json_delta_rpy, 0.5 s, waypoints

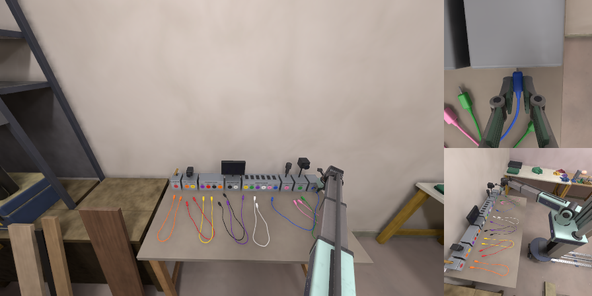R 838 -474 894, 32 0 -95, 1 -100 0, 13. Base. Camera 45 172 1691, 86 2 -50, 2 -100 0

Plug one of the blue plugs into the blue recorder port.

{"arm": {"position": {"x": 21.0, "y": 0.4, "z": 0.0}, "rotation": {"roll": 0.0, "pitch": -1.0, "yaw": 0.0}, "grip": 0.00}, "base": {"forward": -0.5, "left": 0.0, "turn_left": 0.0}}
